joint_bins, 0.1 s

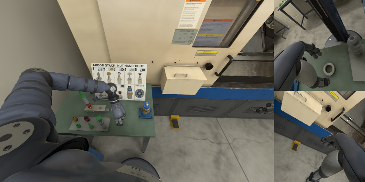R joints 5 67 19 130 71 -89 22, 423 -359 345, 0 0 -100, 98 17 0, 96, tips 15 -12 123, 21 106 124, 4 106 125, -13 107 122, -28 104 102. L joints 71 60 -109 101 113 -63 -108, 341 255 61, 0 0 -100, 71 71 0, 63, tips 15 -7 125, 24 -86 126, 7 -85 125, -10 -40 66, -21 -39 59. Torso joints 852. Base. Head 22 50. Camera 121 29 699, 60 24 -77, 37 -93 0

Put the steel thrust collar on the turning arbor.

128 128 128 128 128 128 128 255 128 128 128 128 128 128 128 128 128 128 128 128 128 128 128 128 128 128 128 128 128 128 168 128 128 128 128 128 128 128 128 128 128 128 128 128 128 128 128 128 128 128 128 128
